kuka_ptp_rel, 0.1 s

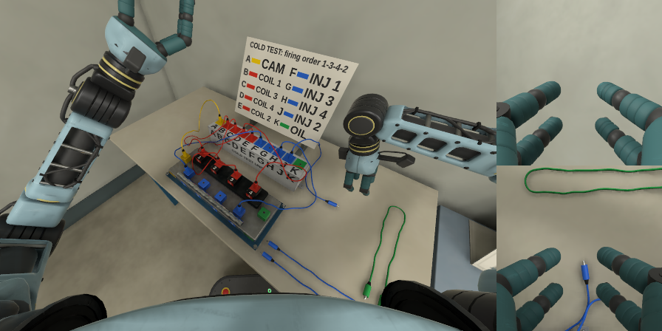R joints 96 68 -96 121 86 -112 -88, 367 -335 993, -18 -37 -91, -78 62 -10, 30, tips 18 -23 131, 19 23 131, -19 24 131, -19 -23 131. L joints 41 46 -25 120 -4 6 91, 506 103 1362, 44 -67 60, 15 -60 -78, 30, tips 19 23 131, 19 -24 131, -19 -24 131, -19 23 131. Torso joints 707. Base. Head -2 52. Camera 128 -3 1400, 61 -2 -79, -4 -100 0

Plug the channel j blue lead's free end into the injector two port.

R: PTP_REL {A1 -2.23, A2 -0.14, A3 -1.34, A4 -1.16, A5 -1.99, A6 1.92, A7 -2.21}
R: GRIP(30.3)
L: GRIP(30.6)
